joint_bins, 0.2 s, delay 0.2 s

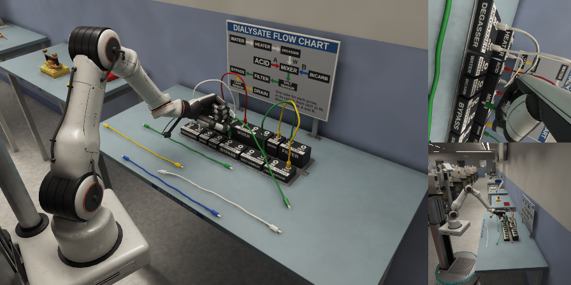R joints -37 31 113 -127 57 51, 690 201 109, 56 -72 -42, 77 64 -7, 0, tips 25 57 155, 27 75 156, 9 64 89, -14 61 79, -31 59 72. Torso joints 524. Base. Camera 18 -717 836, 44 69 -57, 82 -57 -5

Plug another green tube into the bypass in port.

129 130 125 133 125 122 0 128 128 128 128 128 128 128 128 128 128 128 128 128 128 128 128 128 128 128
